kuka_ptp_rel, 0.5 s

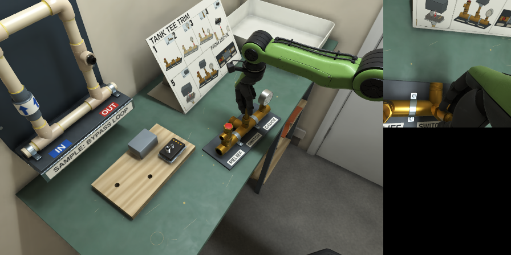R joints 44 6 45 -89 41, 597 -212 120, -42 36 -83, 57 -61 -55, 17, tips 14 31 124, 24 61 125, 6 66 125, -10 44 55. Torso joints 901. Base. Camera 446 409 773, 32 -56 -77, -87 -48 -1

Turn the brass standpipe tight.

PTP_REL {A1 -8.66, A2 -0.14, A3 15.70, A4 -7.18, A5 56.93}
GRIP(1.3)
SET_middle({middle_x 0.3, middle_y -1.3, middle_z -1.2})
